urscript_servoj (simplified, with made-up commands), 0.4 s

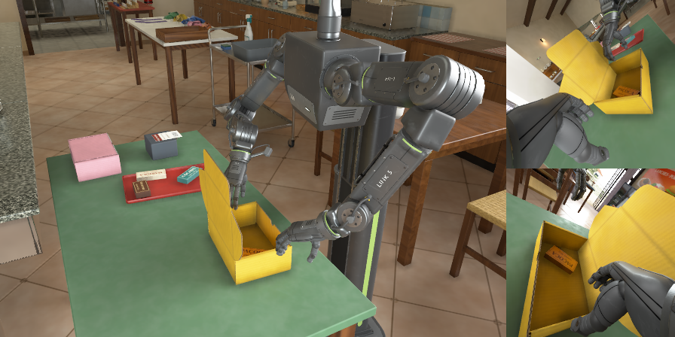R joints 30 27 -73 123 20 -70 28, 331 45 119, 0 0 -100, 59 81 0, 59, tips 13 3 105, 18 75 105, 3 75 105, -10 76 102, -23 78 91. L joints 7 110 -70 125 52 20 8, 276 369 152, 13 -11 -98, -74 64 -17, 52, tips 13 -7 105, 18 -72 105, 3 -72 105, -10 -73 102, -23 -75 92. Torso joints 813. Base. Camera 611 1112 796, -26 -85 -46, -96 29 0
right: servoj([0.5216, 0.4723, -1.2693, 2.1551, 0.3569, -1.2274, 0.4937])
right: rq_move(67)
right: set_thumb([0.013, 0.003, 0.105])
right: set_index([0.018, 0.075, 0.105])
right: set_middle([0.003, 0.075, 0.105])
right: set_ring([-0.010, 0.076, 0.102])
right: set_little([-0.023, 0.078, 0.091])
left: servoj([0.1157, 1.9265, -1.2297, 2.1734, 0.9096, 0.3463, 0.1428])
left: rq_move(90)
left: set_thumb([0.013, -0.007, 0.105])
left: set_index([0.018, -0.072, 0.105])
left: set_middle([0.003, -0.072, 0.105])
left: set_ring([-0.010, -0.073, 0.102])
left: set_little([-0.023, -0.075, 0.092])
set_torso([0.813])
set_base([0.000, 0.000, 0.0000])

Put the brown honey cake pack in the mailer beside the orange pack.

right: servoj([0.4179, 0.8876, -1.1420, 2.3377, 0.3917, -1.0708, 0.5762])
right: rq_move(57)
right: set_thumb([0.013, 0.002, 0.105])
right: set_index([0.018, 0.077, 0.105])
right: set_middle([0.003, 0.077, 0.105])
right: set_ring([-0.010, 0.078, 0.102])
right: set_little([-0.023, 0.076, 0.091])
left: servoj([0.1141, 1.9244, -1.2286, 2.1706, 0.9084, 0.3461, 0.1440])
left: rq_move(89)
left: set_thumb([0.013, -0.007, 0.104])
left: set_middle([0.003, -0.071, 0.105])
left: set_ring([-0.011, -0.072, 0.102])
set_base([0.000, 0.000, -0.0002])
